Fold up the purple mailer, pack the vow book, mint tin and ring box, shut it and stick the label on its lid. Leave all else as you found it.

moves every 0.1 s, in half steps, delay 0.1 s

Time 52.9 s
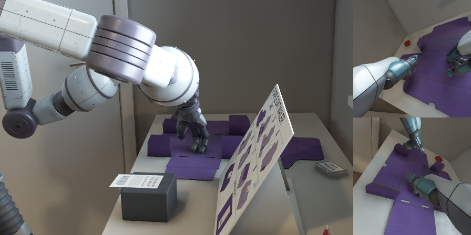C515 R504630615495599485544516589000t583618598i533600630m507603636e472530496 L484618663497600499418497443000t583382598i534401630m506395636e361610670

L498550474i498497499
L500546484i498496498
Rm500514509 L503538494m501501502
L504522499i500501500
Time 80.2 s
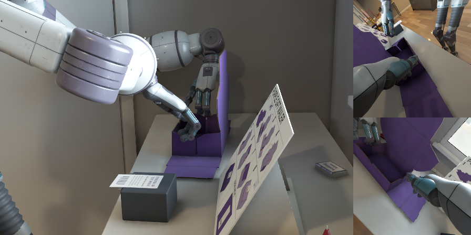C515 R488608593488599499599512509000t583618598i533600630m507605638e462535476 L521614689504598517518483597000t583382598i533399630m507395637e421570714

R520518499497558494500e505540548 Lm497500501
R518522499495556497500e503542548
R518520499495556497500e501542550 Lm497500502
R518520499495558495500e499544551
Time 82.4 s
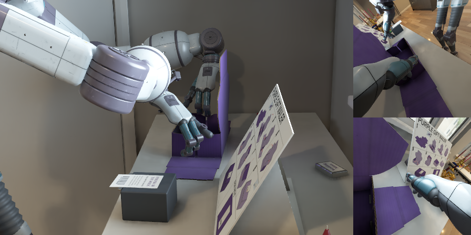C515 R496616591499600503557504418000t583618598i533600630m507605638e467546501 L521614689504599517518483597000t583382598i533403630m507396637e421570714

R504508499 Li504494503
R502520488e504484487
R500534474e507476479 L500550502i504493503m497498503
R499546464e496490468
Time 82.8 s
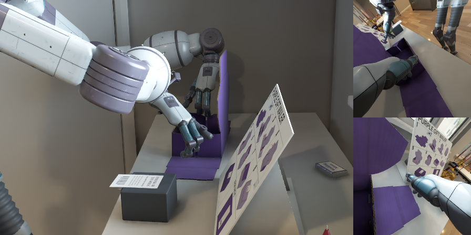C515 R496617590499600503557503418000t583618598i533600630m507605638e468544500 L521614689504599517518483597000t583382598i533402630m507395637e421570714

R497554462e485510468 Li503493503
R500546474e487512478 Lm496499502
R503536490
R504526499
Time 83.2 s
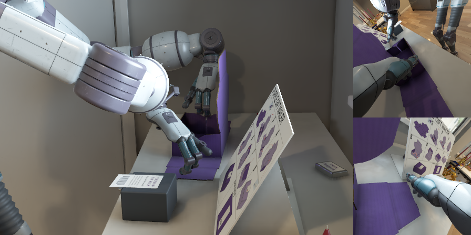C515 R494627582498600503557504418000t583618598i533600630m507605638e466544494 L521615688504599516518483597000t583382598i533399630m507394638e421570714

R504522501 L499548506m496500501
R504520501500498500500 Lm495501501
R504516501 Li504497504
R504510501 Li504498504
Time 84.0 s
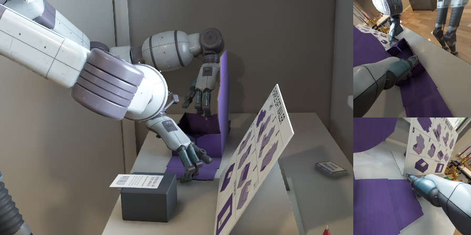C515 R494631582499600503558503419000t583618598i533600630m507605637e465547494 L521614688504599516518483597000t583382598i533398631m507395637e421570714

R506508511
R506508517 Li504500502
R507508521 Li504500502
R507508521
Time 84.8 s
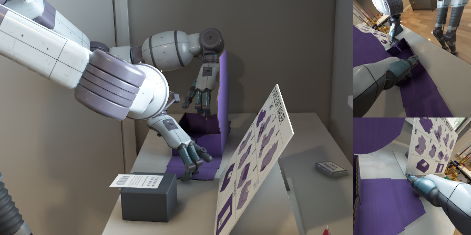C515 R495631585499600503557503418000t583618598i533600630m506608638e465548497 L521614688504599517518483597000t583382598i533402630m507396638e421570714

R506466511m501496500e512478498 Li505496503
R508448515e512474502 Li505495503
R509434523m501494499e516468510
R511426535m501494498e529444522 Li504494503
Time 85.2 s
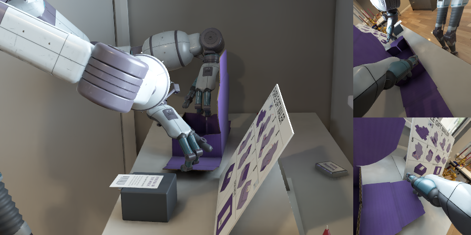C515 R495622586499600503557503418000t583618598i533600630m507607639e467544497 L521614688504598517518483597000t583382598i534402630m507396638e421570714

R510428545e542418539 Lm497499501
R513430553e543412548 Li504494503
R514434559m500501500e532436552
R515442563m499503501e524456555
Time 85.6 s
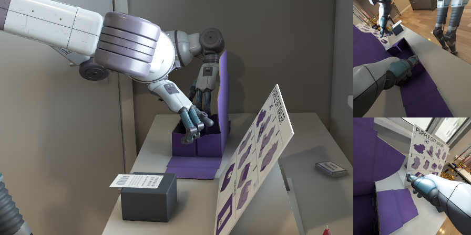C515 R497606595499600503558503418000t583618598i533600630m508602637e475529504 L521614689504599517518483597000t583382598i534400630m507395637e421570714

R517450566e523446565
R520458574e522438574 Li503497503
R520466582e520436582 Lm497500502
R518480584e512456583
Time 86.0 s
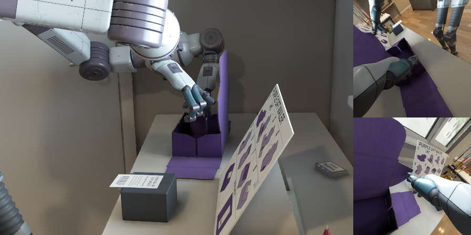C515 R499595609499600503558503418000t583618598i533600630m507605638e479517518 L521614688504599517518483597000t583382598i533398630m507395637e421570714

R520492582e503500576 Li504498504
R519504578e493546566
R516516570e488558558 Li504499503
R517522562e487546554 Li504499503
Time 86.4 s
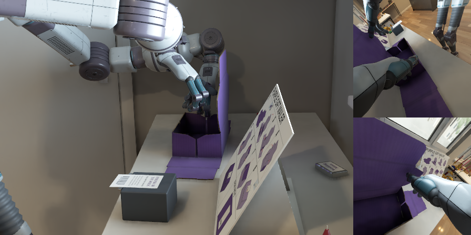C515 R502593626498600503558503418000t583618598i533600630m507605638e480516534 L521615688504599516517483597000t583382598i533398630m507395638e421570714

R516534556e483554549 Li504499503
R513546547e482554543 Lm497501502
R511544535 Li504500503
R509534521
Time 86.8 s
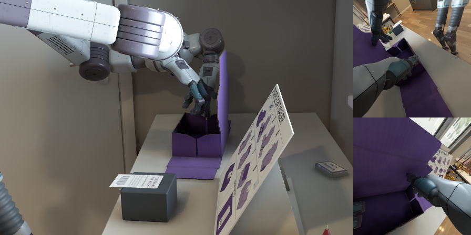C515 R504600637498600503558503418000t583618598i533600630m507605638e477527546 L521615688504599516518483597000t583382598i533399630m507395638e421570714

R507520509
hold
R505506503 Lm496500501
hold
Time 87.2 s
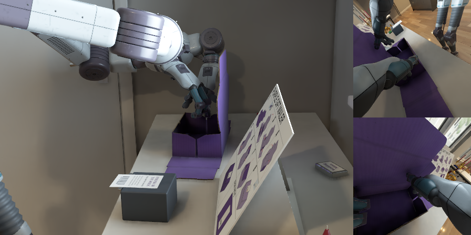C515 R505602638499600503558503418000t583618598i533600630m507605638e476529548 L521614688504599517518483597000t583382598i533400630m507396638e421570714

hold
hold
R505506503
R505508503
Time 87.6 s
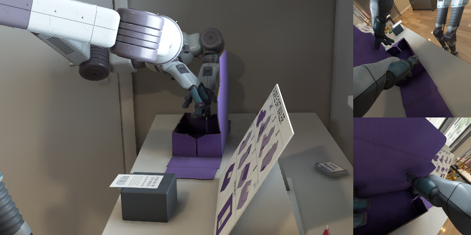C515 R504602638499600503558503418000t583618598i533600630m507605638e476529548 L521614688504599516518483597000t583382598i533401630m507396638e421570714

hold
Lm497499501
hold
Li504497502
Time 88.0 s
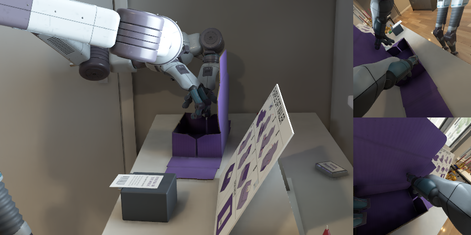C515 R504603638499600503558503418000t583618598i533600630m507605638e476529548 L521614688504599517518483597000t583382598i533401630m507395637e421570714

hold
R504504499
R501502482
R498502458 Li504497503
R493502432e508498430 Lm497501502
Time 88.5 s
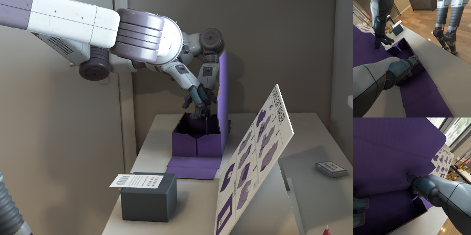C515 R504603637499600503558503418000t583618598i533600630m507605638e476529546 L521615689504599516518483597000t583382598i533400629m507394637e421570714

R488504415e510488416
R489512409e512468413
R489524409e506474416
R490536413e497496418
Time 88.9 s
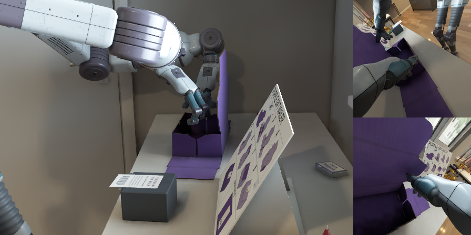C515 R501603619499600504558503419000t583618598i533600630m507605638e478526529 L521615688504599516518483597000t583382598i533400630m507395637e421570714

R488548415e491512420
R491550420e488516427
R492546428e487514435
R494536446e489510451
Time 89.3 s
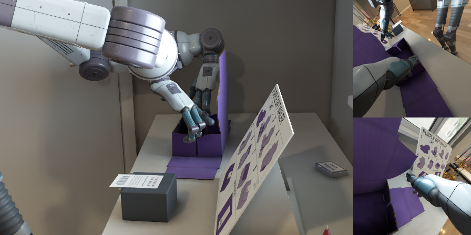C515 R498611600499600504558504419000t583618598i533600630m507605638e477527512 L521615688504599516518483597000t583382598i533400630m507395637e421570714

R498524468e492506469 Li504497504
R500514488
R504506499
hold
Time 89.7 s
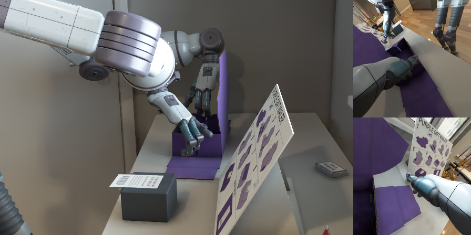C515 R496616591499600504558504418000t583618598i533600630m507605638e475529504 L521614688504599517518483597000t583382598i533400630m507395638e421570714

hold
Li504496503
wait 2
R505502503
hold
Li504497503
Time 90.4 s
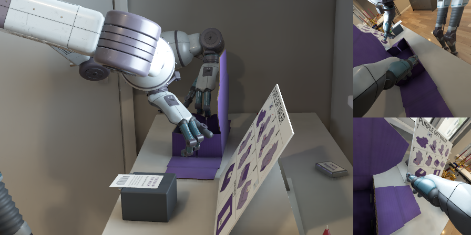C515 R496616591499600503558504418000t583618598i533600630m507605638e475529504 L521614689504599516518483597000t583382598i533400630m507395638e421570714

hold
hold
R503512494 Lm496500501
R503524479
R501540464
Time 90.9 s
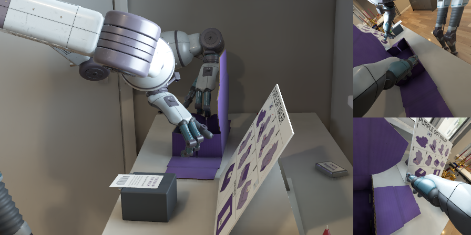C515 R496617590499600503558503418000t583618598i533600630m507605638e475529504 L521615689504599516518483597000t583382598i533400630m507395637e421570714

R500550454e487512462
R498550460
R501542480
R501534492
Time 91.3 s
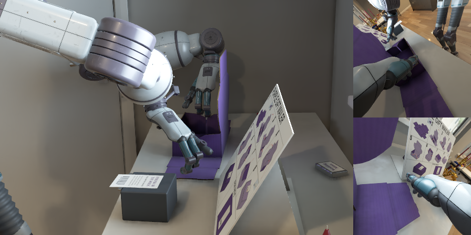C515 R495626581499600504558504418000t583618598i533600630m507605638e472532497 L521614688504599516518483597000t583382598i533400630m507395637e421570714

R504526499
R505520503
R505518503
R505514503 Li503498503
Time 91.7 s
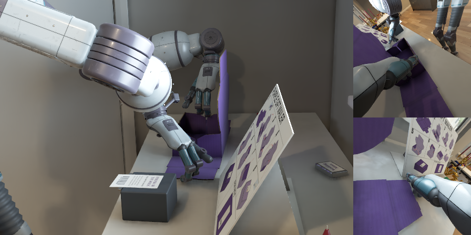C515 R495631581499600503558504418000t583618598i533600630m507605638e471535496 L521614688504599516518483597000t583382598i533399630m507395637e421570714

R505510503
hold
Lm497500502
hold
R505506507
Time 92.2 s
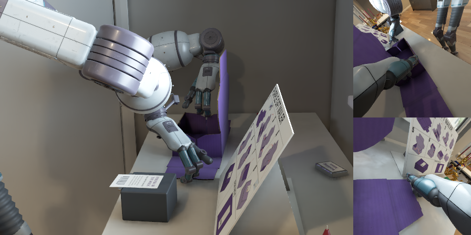C515 R495632580499600503558503418000t583618598i533600630m507605637e471535497 L521614688504599517518483597000t583382598i533400630m506395637e421570714

R506508515
R507508523m501500501e505500520 Li504498502m497501502
R508508525
R507508521
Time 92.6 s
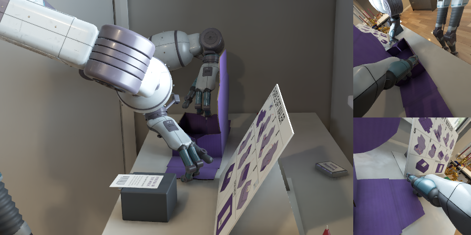C515 R495632583499600503558503418000t583618598i533600630m507605637e471535499 L521614688504599517518483597000t583382598i533400630m507395638e421570714

Li504498503
R505500507
R505492507 Lm497500501
R507476507m500498501 Li504497503
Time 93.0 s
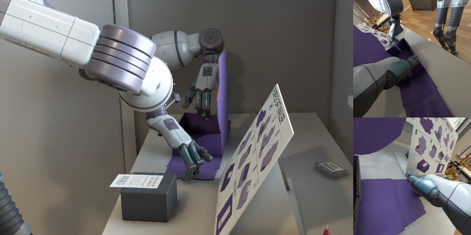C515 R495631585499600503558503418000t583618598i533600630m507607638e472536501 L521615688504599517518483597000t583382598i533401629m507396638e421570714

R507456509m500497500 Lm497499501
R506442517e512466502 Li504496503
R508432525m501496499e516460510
R509426537e517462520
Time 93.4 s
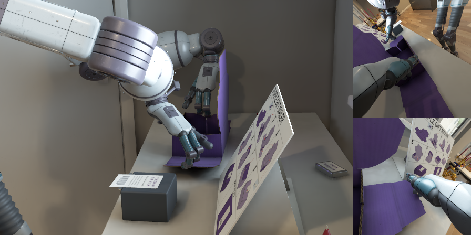C515 R496621586499600503557503418000t583618598i533600630m507607639e473531500 L521615688504598517518483597000t583382598i533400629m507395637e421570714

R512426545e516466528 Li504496504
R514432555m500497499e517470538
R515438563m500497499e517472548
R516446568m500497499e516476556
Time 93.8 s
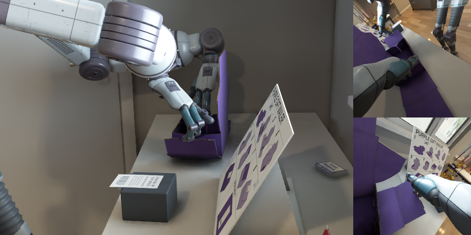C515 R497605595499600503558503418000t583618598i533600630m507605638e476524505 L521614688504598517518483597000t583382598i533400630m507395637e421570714

R517454574e517470566
R517464580e519452576
R518472584e515456581 Lm497501502
R520482586e507478580
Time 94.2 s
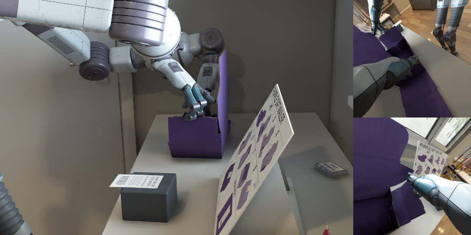C515 R500595610499600503558503418000t583618598i533600630m507604637e480516519 L521614688504599517518483597000t583382598i533400630m507395637e421570714

R520498582e500510575 Li504496503
R519508576m500500501e493540564
R518518568m500501500e488554556
R515532561e483562549
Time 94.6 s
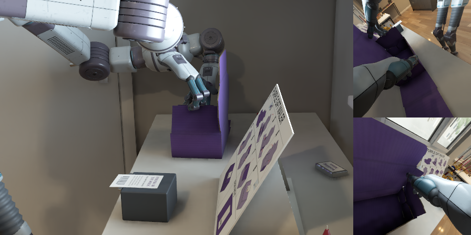C515 R503593627498600503558503418000t583618598i533600629m507604637e480517536 L521614688504599516518483597000t583382598i533399630m507396638e421570714

R513542553m501500500e482554547
R512548543
R510546529i499503500m502499502 Li504498503m497500501
R508534517m502498503
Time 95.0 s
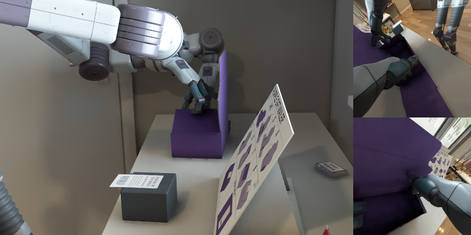C515 R504600637498600502558503419000t583618598i535598631m506607634e477527547 L521614688504599516518483597000t583382598i533399630m507396638e421570714

R507520507i498504499m502497505
Ri499501500 Lm497499502
Ri500499500 Li504499503
hold
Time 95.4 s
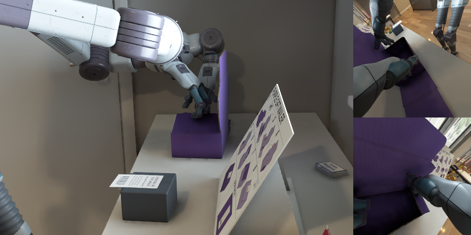C515 R505602638499600503558503418000t583618598i533602630m507604638e476529548 L521614688504599516518483597000t583382598i533399630m507395637e421570714

Rm500501500
Rt501499501i500500501m499501499
Rt511484511i499504510m499503501
Rt512447534i498518520m499507506
Rt486411551i498524522m499514512
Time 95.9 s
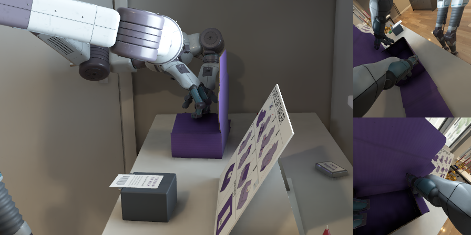C515 R505602638499600503558503418000t586614601i533601633m507605638e476529548 L521614688504599516518483597000t583382598i533400630m507395638e421570714

Rt436392542i498524511m499521514 Lm497500501
Rt431419521i499510503m500514509
Rt456459503m500507503
Rt486482496i499500500m500504501
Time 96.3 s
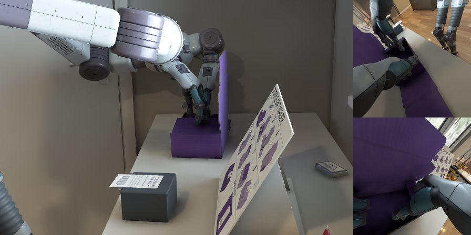C515 R505602638499600503558503418104t542503656i530630653m506626654e476529548 L521614688504599517518483597000t583382598i533400630m507395637e421570714

Rt491493498
Li504499502
R505506503500498502500t494501500i500499500m500498500
R497504496505484505500t498505501i500495501m500495500 L501542506516500500500
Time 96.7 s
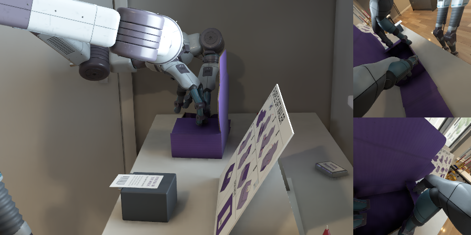C515 R505602638499600503558503418119t523486652i529628654m506630655e476529548 L521614688504599517518483597000t583382598i533400630m507395637e421570714

R490502489510466511500t499506501m500495500e503516437 L503534504512500500500
R491500481512454512500t500505501m500495500e503518419 L502526502512500498500i503498503
R493502479512450514500t500505500m500495500e504502417 L502520500512500498500
R493502477510446513500t500505500m500495500e504484417 L502520500i502498502
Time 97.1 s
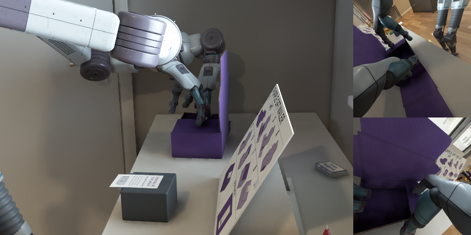C515 R502602636492599507574510433109t521493653i529620656m506625654e477531538 L521614688503599515518485597000t583382598i535400630m506395637e421571714

R492504475508438513500t500504500i501506498m500495500e502478417
R494506473504432512500t500504500i501508498m500495500e500476417
R498508470504428512500t500504500m500495500e499478419 Li501499500m499501501
R504508471502428512500t500504500m500495500e498478426
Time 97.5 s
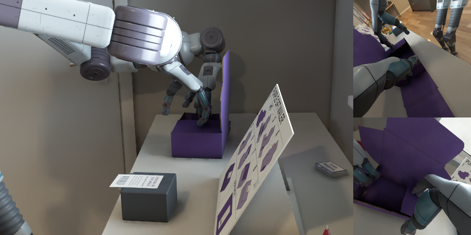C515 R500601630481598505594519473101t522498653i529621656m506618654e478526521 L521614688504599516519483597000t583382598i536399631m506395638e421570714

R510508472502428512500t500504500i500503499m500495500e497478436 Li500499500
R513510478500428512500t500504500m500495500e495478448 Lm500500501
R515510480499428510500t500504500m500495500e494482458
R518510483501434506500t500504500m500495500e495486466 Li499500500
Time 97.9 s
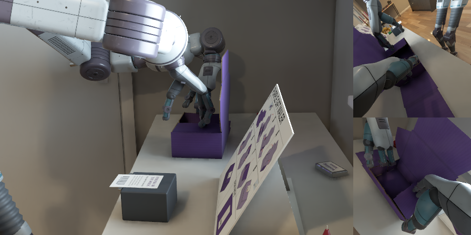C515 R500602623475596492593527525096t522503653i529627654m506612654e478520507 L521614688504599516519483597000t583382598i535399630m506395638e421570714

R518516483502438502500t500504500m500495500e496494470
R518516485502440500500t500504500m500495500e497496476 Li499500500
R519514489504440499500t500503500m500495500e496498482
R521516491504440499500t500503500m500495500e496500488 Lm499500500
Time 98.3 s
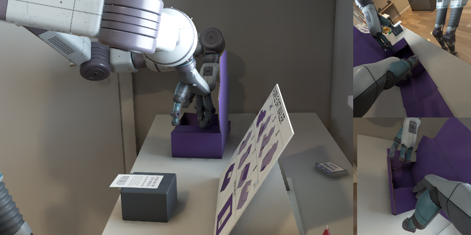C515 R504603619480596481570527566088t522508653i529626655m506606654e477517501 L521614688504599517519483597000t583382598i534399630m507395638e421570714

R519516493504442499500t500503500m500495500 Li499500501
R518520496506448499500t500503500m500495500
R516524498508456499500t500503500m500495501
R514530498512468496500t500503500m500496501
